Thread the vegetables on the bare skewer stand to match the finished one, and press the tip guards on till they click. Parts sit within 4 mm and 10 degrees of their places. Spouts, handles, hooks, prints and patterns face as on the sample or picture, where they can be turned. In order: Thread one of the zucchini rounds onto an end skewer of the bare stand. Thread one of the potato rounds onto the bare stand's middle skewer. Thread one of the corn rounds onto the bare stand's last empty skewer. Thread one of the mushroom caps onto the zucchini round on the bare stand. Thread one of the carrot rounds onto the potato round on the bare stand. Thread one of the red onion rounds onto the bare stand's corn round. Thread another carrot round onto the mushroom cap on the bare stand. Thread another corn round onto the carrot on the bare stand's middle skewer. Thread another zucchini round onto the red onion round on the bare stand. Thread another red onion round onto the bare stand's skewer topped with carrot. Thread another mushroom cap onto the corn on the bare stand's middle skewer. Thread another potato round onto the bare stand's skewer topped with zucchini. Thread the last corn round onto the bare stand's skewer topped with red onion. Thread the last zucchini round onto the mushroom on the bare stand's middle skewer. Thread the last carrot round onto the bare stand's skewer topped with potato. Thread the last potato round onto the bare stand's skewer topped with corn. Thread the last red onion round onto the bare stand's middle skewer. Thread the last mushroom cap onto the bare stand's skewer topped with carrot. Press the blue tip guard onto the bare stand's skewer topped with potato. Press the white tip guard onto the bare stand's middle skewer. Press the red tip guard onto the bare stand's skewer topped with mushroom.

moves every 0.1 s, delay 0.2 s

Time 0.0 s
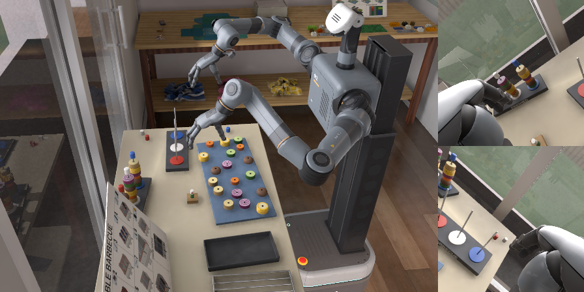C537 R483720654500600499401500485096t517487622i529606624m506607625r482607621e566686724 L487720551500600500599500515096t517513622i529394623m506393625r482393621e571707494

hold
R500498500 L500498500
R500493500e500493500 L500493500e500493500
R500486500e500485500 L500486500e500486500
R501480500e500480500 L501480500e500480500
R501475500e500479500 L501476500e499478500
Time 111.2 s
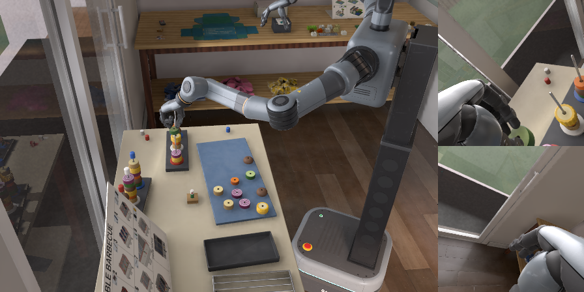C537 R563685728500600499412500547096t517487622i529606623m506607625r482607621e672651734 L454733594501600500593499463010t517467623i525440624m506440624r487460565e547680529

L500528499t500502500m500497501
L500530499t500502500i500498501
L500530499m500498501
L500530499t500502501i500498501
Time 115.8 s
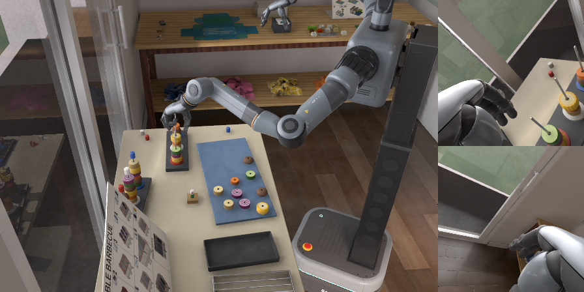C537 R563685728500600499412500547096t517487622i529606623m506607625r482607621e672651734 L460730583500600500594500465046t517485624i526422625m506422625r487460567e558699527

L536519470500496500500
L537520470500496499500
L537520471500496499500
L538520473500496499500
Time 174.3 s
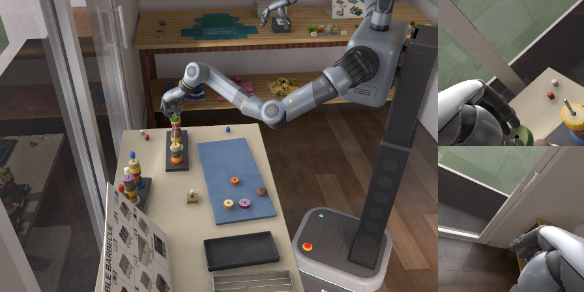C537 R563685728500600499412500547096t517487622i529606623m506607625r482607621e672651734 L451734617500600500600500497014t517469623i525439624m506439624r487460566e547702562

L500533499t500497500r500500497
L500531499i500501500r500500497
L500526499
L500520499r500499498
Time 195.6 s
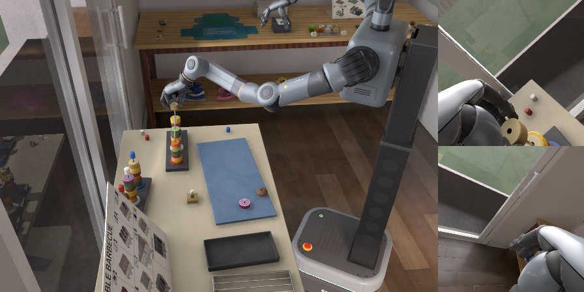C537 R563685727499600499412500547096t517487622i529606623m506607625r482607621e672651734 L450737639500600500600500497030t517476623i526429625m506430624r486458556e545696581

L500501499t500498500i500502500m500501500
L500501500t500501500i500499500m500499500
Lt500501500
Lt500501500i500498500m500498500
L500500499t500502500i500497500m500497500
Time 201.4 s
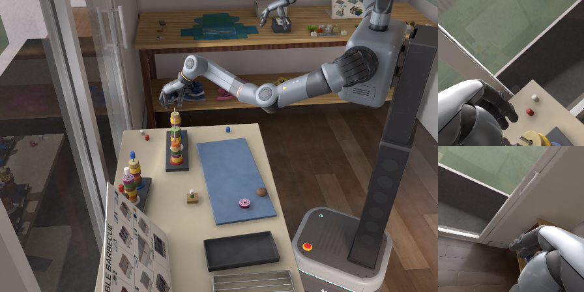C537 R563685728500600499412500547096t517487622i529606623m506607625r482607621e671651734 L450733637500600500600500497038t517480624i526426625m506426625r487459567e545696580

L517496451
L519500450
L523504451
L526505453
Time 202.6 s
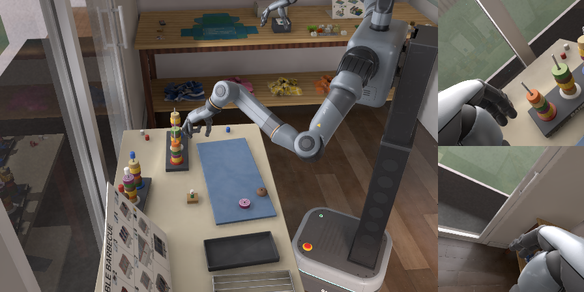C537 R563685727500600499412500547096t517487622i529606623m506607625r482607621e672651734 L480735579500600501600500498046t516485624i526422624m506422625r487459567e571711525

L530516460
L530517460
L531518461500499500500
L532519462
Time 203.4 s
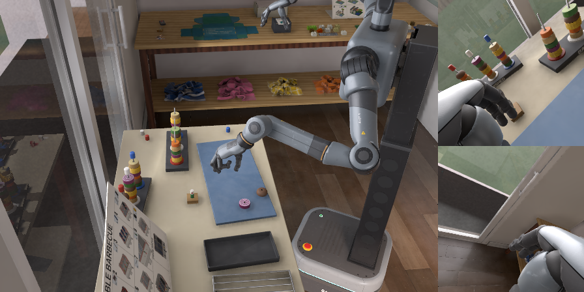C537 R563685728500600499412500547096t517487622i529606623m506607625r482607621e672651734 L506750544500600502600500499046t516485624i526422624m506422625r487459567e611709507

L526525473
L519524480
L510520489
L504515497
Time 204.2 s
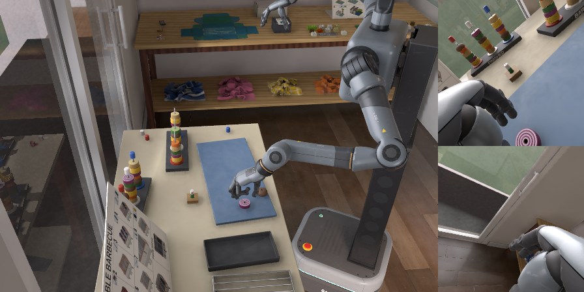C537 R563685728500600499412500547096t517487622i529606623m506607625r482607621e672651734 L520765529500600502600500499046t516485624i526422624m506422625r487459567e632706507

L499508500499499500500
L499517500
L500521500
L500519500t500496500i500502500m500503500
L500514500t500494500i500505500m500505500
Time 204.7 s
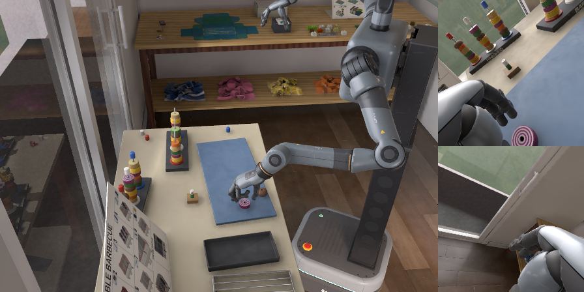C537 R563685728500600499412500547096t517487622i529606623m506607625r482607621e672651734 L520770529500600501600500500046t516485624i526422624m506422625r487459567e631708508

L500510500m500505500
L500505500t500495500i500504500m500506500
Lt500501500i500504500m500505500
Lt501499500i500500501m500501500
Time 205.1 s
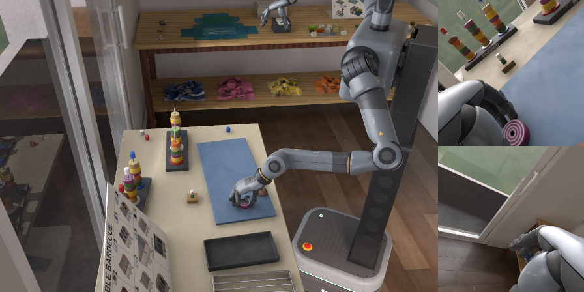C537 R563685728500600499412500547096t517487622i529606623m506607625r482607621e672651734 L520775529500600501600500500037t516480624i526426624m506427625r487459567e631710510

Lt501495499i500501500m500501499r500500498
Lt501491499m500501499r500500497
Li500502499m500502499
L500499500i500504499m500504499r500500497
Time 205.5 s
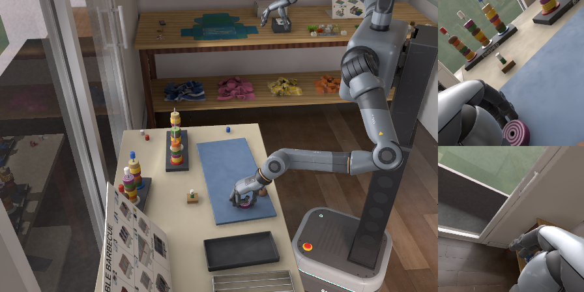C537 R563685728500600499412500547096t517487622i529606623m506607625r482607621e672651734 L520776529500600501600500500036t517480623i526427625m506428625r487459566e631710511

L500492500t500494499m500505499r500500497
L498482501
L492469507r500500497e492491490
L484462514
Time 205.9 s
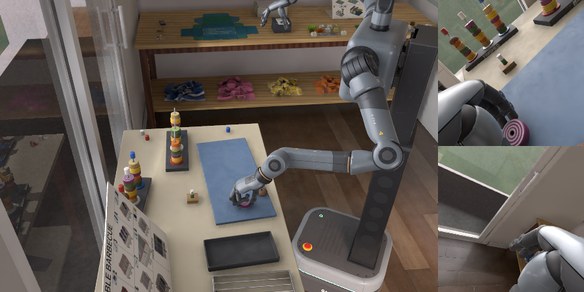C537 R563685728500600499412500547096t517487622i529606623m506607625r482607621e672651734 L520773529500600501600500500034t517479623i526427624m506428625r487459562e631710510

L474463521
L468468526t500493499r500499497
L465472529
L464475530
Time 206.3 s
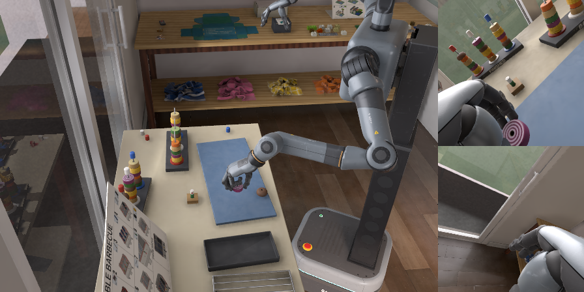C537 R563685727499600499412500547096t517487622i529606623m506607625r482607621e672651734 L512758536500600501600500500034t517479623i526428624m506429625r487459560e624708507

L464476531500501500500
L465477533
L465479535
L466481536
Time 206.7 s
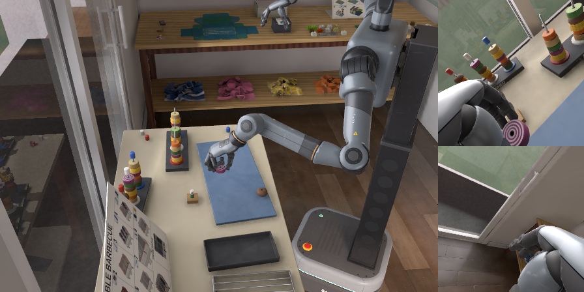C537 R563685727500600499412500547096t517487622i529606623m506607625r482607621e672651734 L496747550501600500600499499034t516479623i526428624m506429625r487458557e604711509

L466482537
L467482537e455495521
L468483538
L468485539
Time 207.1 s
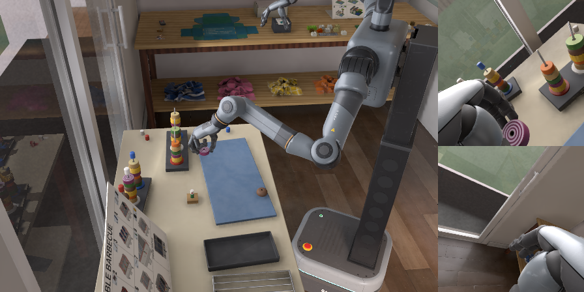C537 R563685728500600499412500547096t517487622i529606623m506607625r482607621e672651734 L482739566501600500600499499034t516479623i526428624m506429625r487458557e583712517

L468486541
L469487542500501500500
L471489543
L472492544
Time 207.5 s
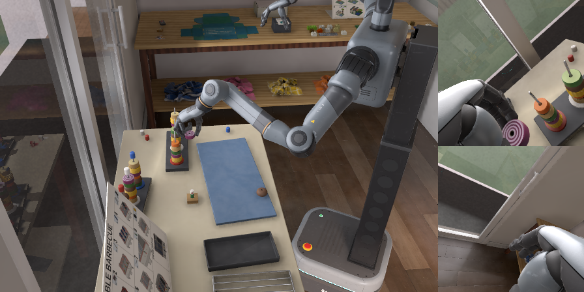C537 R563685727500600499412500547096t517487622i529606623m506607625r482607621e672651734 L468733583501600500600499499034t516479623i526428624m506429625r487458557e565709529

L475496545
L478500546
L482504542
L487506535
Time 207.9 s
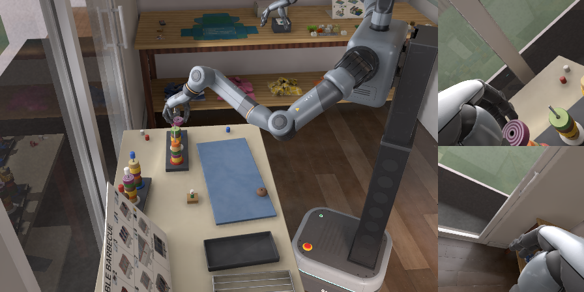C537 R563685728500600499412500547096t517487622i529606623m506607625r482607621e672651734 L456730603502600499600498498034t516479623i526428624m506429625r487458557e551704547

L492509521
L496509509
L499506502501501501500
hold
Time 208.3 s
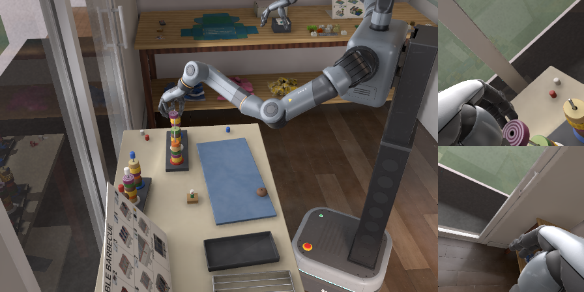C537 R563685728500600499412500547096t517487622i529606623m506607625r482607621e672651734 L451733616501600499600499498034t516479623i526428624m506429625r487458557e546701561

hold
L501500500
hold
L501502501
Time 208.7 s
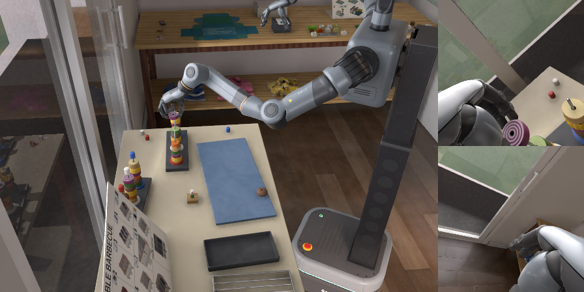C537 R563685727500600499412500547096t517487622i529606623m506607625r482607621e672651734 L451734616500600500600500497034t516479623i526428624m506429625r487458557e547702561

L502503501
L502504501
L501504501
L501505500
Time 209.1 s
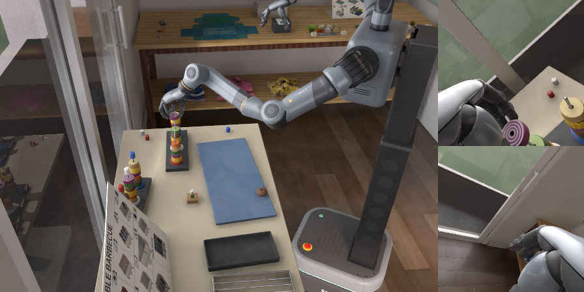C537 R563685728500600499412500547096t517487622i529606623m506607625r482607621e672651734 L451735616500600500600500497034t516479623i526428624m506429625r487458557e547702561

L501505500
L500505500
L500505500
L500505500
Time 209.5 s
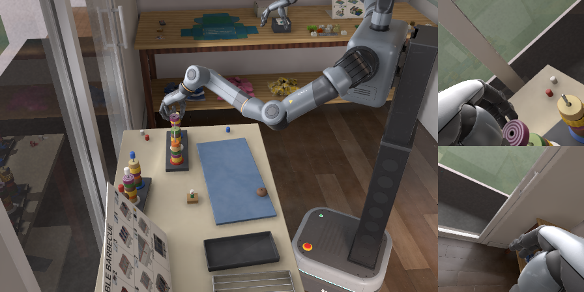C537 R563685728500600499412500547096t517487622i529606623m506607625r482607621e672651734 L452736617500600500600500497034t516479623i526428624m506429625r487458557e548703561

hold
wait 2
L500502500t500496500i500501500m500502500
L500501500t500501500i500500501m500501500
L500501500i500499500m500499500
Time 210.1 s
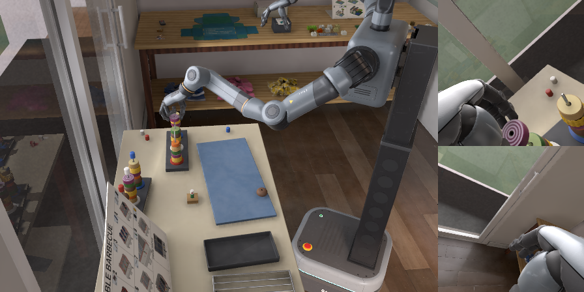C537 R563685727499600499412500547096t517487622i529606623m506607625r482607621e672651734 L452737617500600500600500497034t516479623i526428624m506429624r487458557e548703561

L500501500t500502500i500498500m500498500
Lt500502500i500497500m500497500
L500500500t500503500i500497500m500497500
L500495500t500504500i500497500m500496500
L500489500t501503500m500496500r500501503
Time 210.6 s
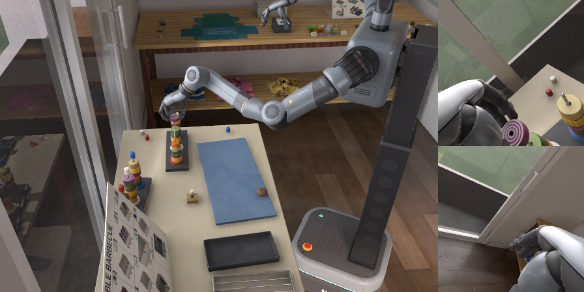C537 R563685728500600499412500547096t517487622i529606623m506607625r482607621e672651734 L452737617500600500600500497039t516482624i526425625m506426625r487458557e548703561

L500484500i500498500r500501505
L500484501t501495500i500503500m500503500r500501509
L500491501t500489500i499509500m500510500
Lt500487500i499512500m500512500
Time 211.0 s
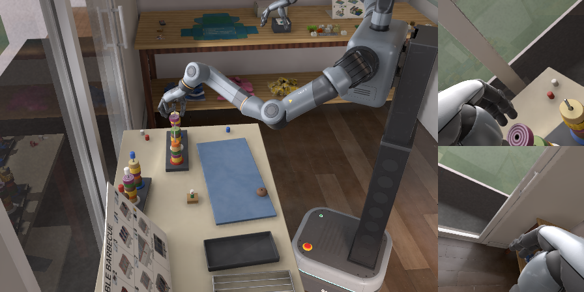C537 R563685728500600499412500547096t517487622i529606623m506607625r482607621e672651734 L452732617500600500600500497046t516485624i526423625m506422625r487459561e547702561

L499501500t500489500i499512500m500512500
Lt500499500i500501500m500501500
L500502500t501495499i500503499m500503499r500500498
Lt500498500i500503500m500503500r500501500
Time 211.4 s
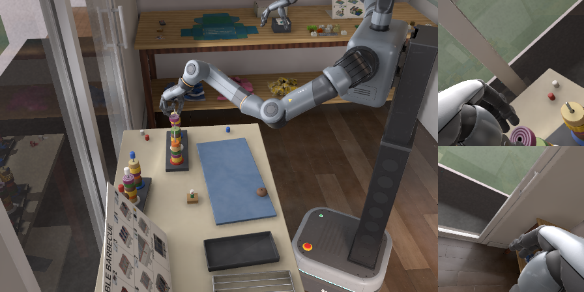C537 R563685728500600499412500547096t517487622i529606623m506607625r482607621e672651734 L451731617500600500600500497019t517472624i525436625m506435625r487459567e546701562

L501502500t500499500i500502500m500502500
Lt500496499i500503499m500503499r500500499
L500502500t500501500i500501500m500501500r500499500
L500502500t500496499i500502499m500502499r500499499
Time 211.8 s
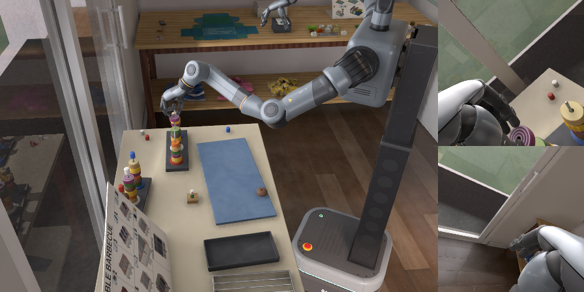C537 R563685728500600499412500547096t517487622i529606623m506607625r482607621e672651734 L452732617500600500600500497016t517470623i525437625m506437625r487460566e547701562

L500504499t500495499i500502500m500503499r500500497
L500507499t500501500i500499500m500499500r500500501
L500513500t500499500i500500501m500501500r500500501
L501519500t500497500i500501500m500502500r500500498
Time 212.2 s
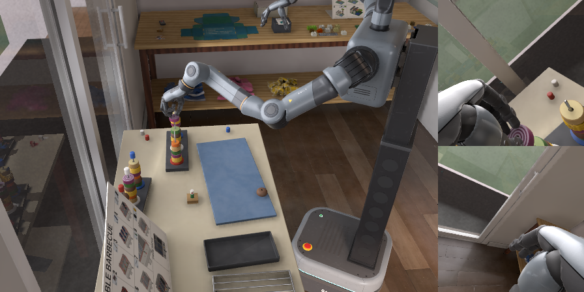C537 R563685728500600499412500547096t517487622i529606623m506607625r482607621e672651734 L451733617500600500600500497009t517466622i525440624m506440623r487459564e547702562

L501526500r500500497
L500530499i500502499e504505499
L499528499r500500497
L499523498m500498501
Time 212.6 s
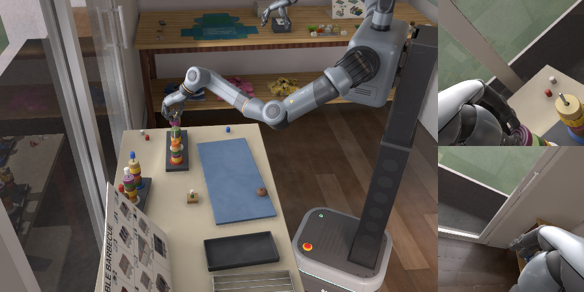C537 R564685728499600499412500547096t517487622i529606623m506607625r482607621e672651734 L452739617500600500600501497005t517463622i525441624m506443622r487460563e548703562

L500518498t500501500i500499501m500497502
L500514499t500502500i500498501m500496502r500499500
Lm500498501
Lt500503501m500499501r500500502
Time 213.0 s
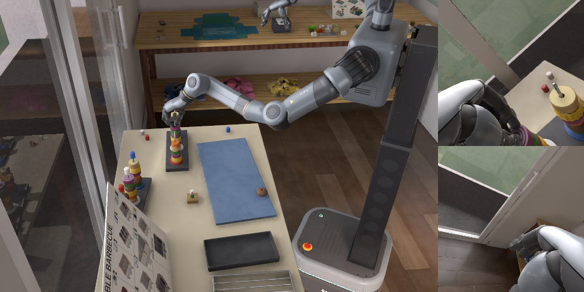C537 R564685728499600499412500547096t517487622i529606623m506607625r482607621e672651734 L452745617499600500600501497004t517463622i525442623m506443623r487459560e549704562

Li500497501m500497501
Lt500503501r500501503
L500509498
L500502499t500504501m500497501r500500502
L500491498t500506501i500495501m500495501r500500502
L499472498t500512501i501489501m500490501r500500503
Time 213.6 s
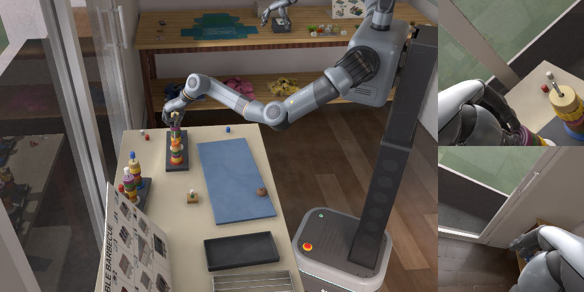C537 R564685728499600499412500547096t517487622i529606623m506607625r482607621e672651734 L452745617500600501600500497006t517464622i525442623m506441623r487460564e549704562

L501457495t500516501i501485501m500485501
L505461482500503500500t500515500i501485500m500486500
L510474467500507500500t500510500i501491500
L517489458500509500500m500496500
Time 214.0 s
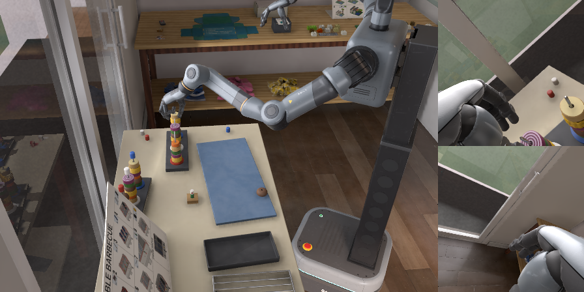C537 R563685728500600499412500547096t517487622i529606623m506607625r482607621e672651734 L452732615500600500600500496033t517477624i526428625m506428625r487460567e547702561

L524499455500510500500e521508451
L532506458500511499500
L537509462500511499500
L539511465500511499500
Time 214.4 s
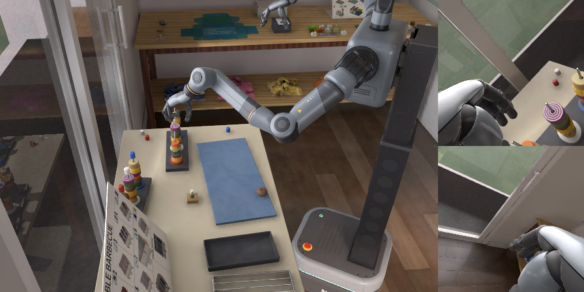C537 R563685727500600499412500547096t517487622i529606623m506607625r482607621e672651734 L460729597500600500599500483046t517484623i526422625m506422625r487460567e553704543

L540513466500511499500
L541515467500511499500
L541515468500510500500
L541516469500510500500
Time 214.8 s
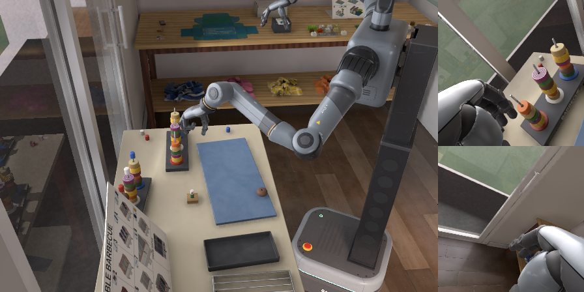C537 R563685728500600499412500547096t517487622i529606623m506607625r482607621e672651734 L477733582500600500594500467046t517485623i526422625m506422625r487460567e568708524

L542517471500511499500
L543517473500511499500
L543517474500511499500
L543518474500510499500
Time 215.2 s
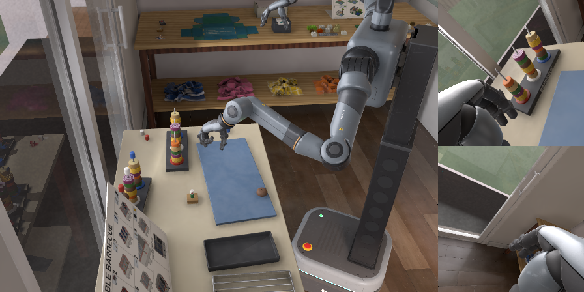C537 R563685727500600499412500547096t517487622i529606623m506607625r482607621e672651734 L495740568500600500588500452046t517485623i526422625m506422625r487460567e588707510

L544519475500510499500
L544520477500511500500
L544520478500511500500
L544521478500510499500
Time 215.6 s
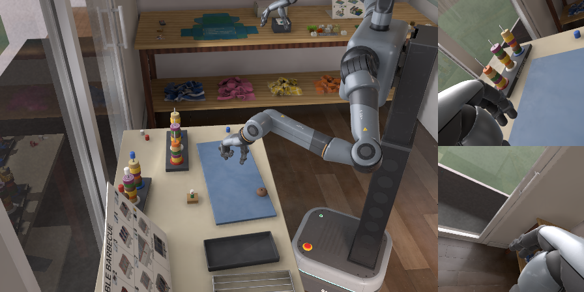C537 R563685727500600499412500547096t517487622i529606623m506607625r482607621e672651734 L514748557500600500579500438046t517485623i526422625m506422625r487460567e610703502

L542522479500510499500
L535523483500509499500
L526523487500506499500
L514519493
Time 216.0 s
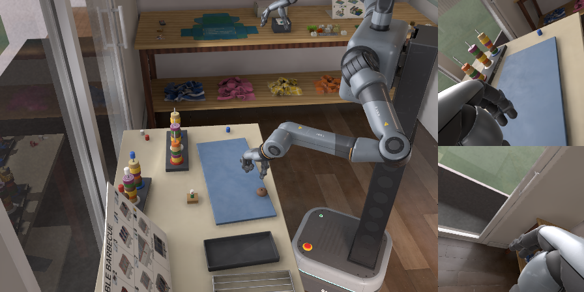C537 R563685728500600499412500547096t517487622i529606623m506607625r482607621e672651734 L533757548500600501568501427046t517485623i526422625m506422625r487460567e629696500

L505514498500501500500
L501508500
hold
hold
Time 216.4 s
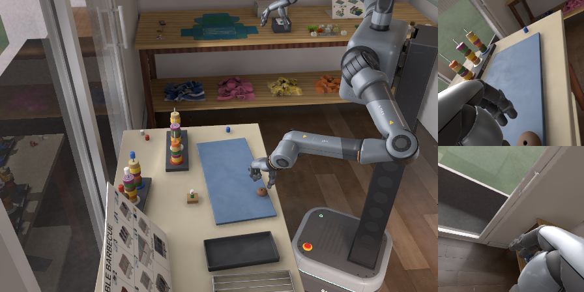C537 R563685728500600499412500547096t517487622i529606623m506607625r482607621e672651734 L538765545500600501565501424046t517485623i526422625m506422625r487460567e634694500

hold
L499509499499500500500
L498519498
L499522499
L500519500
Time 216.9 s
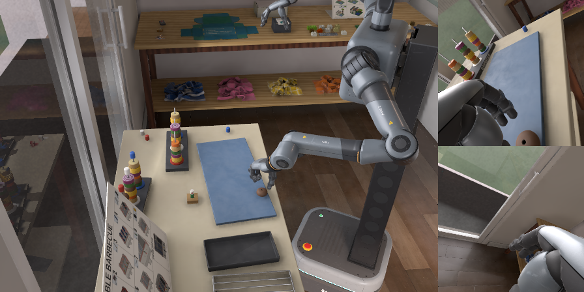C537 R563685728500600499412500547096t517487622i529606623m506607625r482607621e672651734 L538766545500600501565500424046t517485623i526422625m506422625r487460567e634695501

L500514500
L500508499t500496500i500503500m500503500
L500504500t500494500i500505500m500505500
L500502500m500505500
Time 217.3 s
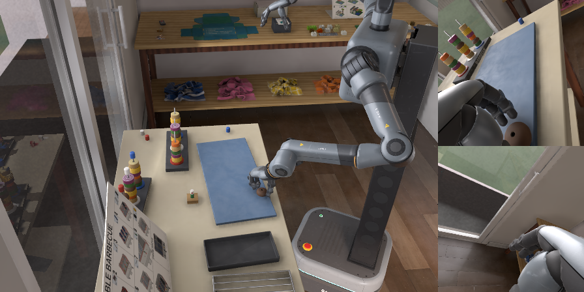C537 R563685728500600499412500547096t517487622i529606623m506607625r482607621e672651734 L538775545500600500565500424046t517485623i526422625m506422625r487460567e632698502

Lt500496500i500505500m500505500
Lt500501500i499505500m500505500
Lt500499500i500501500m500501500
L500500500t500496499i500501499m500501499r500500498
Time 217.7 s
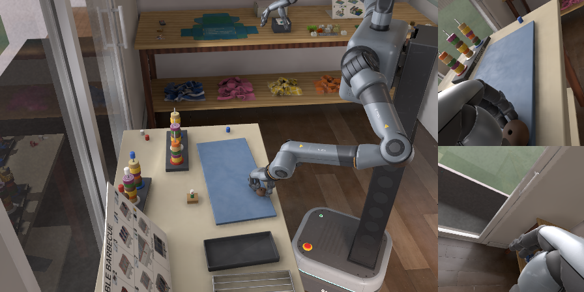C537 R563685728500600499412500547096t517487622i529606623m506607625r482607621e672651734 L538776545500600500565500424037t517480624i526427625m506427625r487460567e632698502

Lr500500497
L500500500t500494500i500502500m500502500
L500498500m500502500r500500497
L500491500t501496500
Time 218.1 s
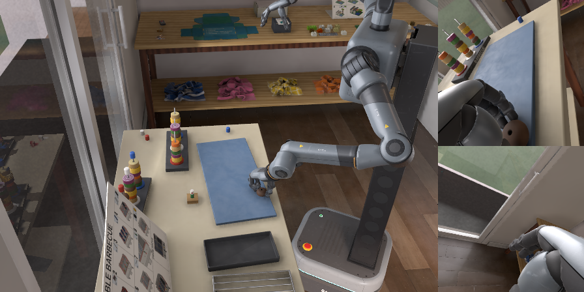C537 R563685728500600499412500547096t517487622i529606623m506607625r482607621e672651734 L538776545500600500565500424036t517480623i526427624m506428624r487460565e632698502

L499483501r500499498
L493472505500498500500
L484466509500496500500
L472469515500495499500
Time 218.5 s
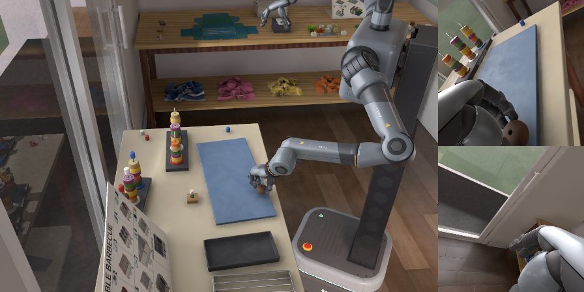C537 R563685727500600499412500547096t517487622i529606623m506607625r482607621e672651734 L537770545500600500566500425035t517479624i526427625m506428625r487459562e633697501

L463476520500494499500
L458480523500493500500
L457482524500493500500
L458481524500493501500
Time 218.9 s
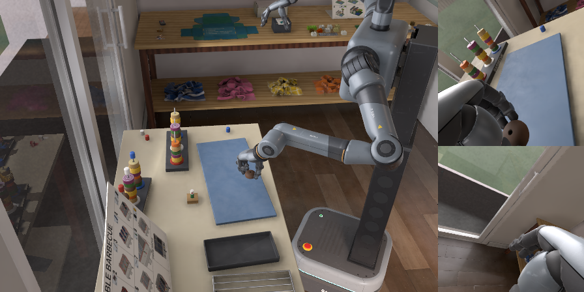C537 R563685728500600499412500547096t517487622i529606623m506607625r482607621e672651734 L524758552501600500572499430035t517479624i526428625m506428625r487459562e624699501

L459481523500493501500
L459480523500493500500
L459480523500493500500
L459480524500493501500
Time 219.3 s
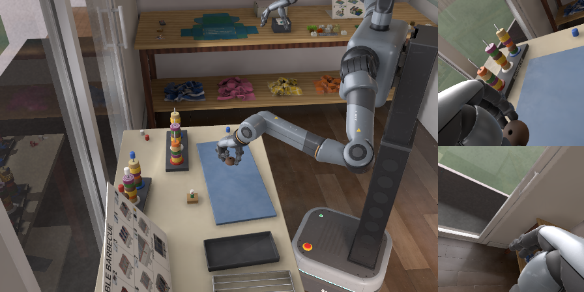C537 R563685728500600499412500547096t517487622i529606623m506607625r482607621e672651734 L506750563501600500579499438035t517479624i526428625m506428625r487459562e605705504

L459480524500493501500
L459480523500493501500
L459481523500493501500
L458483524500493501500
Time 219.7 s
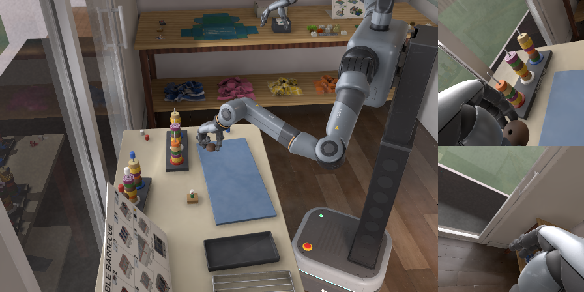C537 R563685728500600499412500547096t517487622i529606623m506607625r482607621e672651734 L488741573501600500585499447035t517479624i526428625m506428625r487459562e585707511

L457485525500493501500
L457487524500493501500t499497499m500502499r500500499
L458490524501494500500
L463495522500495500500
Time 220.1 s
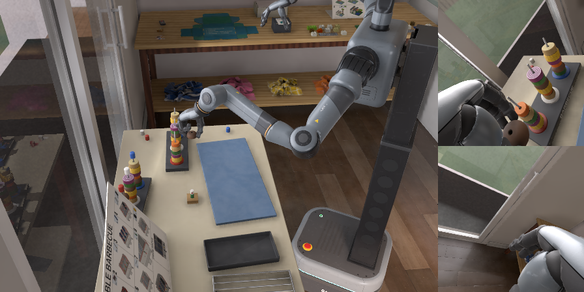C537 R563685727500600499412500547096t517487622i529606623m506607625r482607621e672651734 L469734584501600499590499456035t517479624i526428625m506428625r487459562e566705524

L470499518500496501500
L481503511
L492507505
L498506501
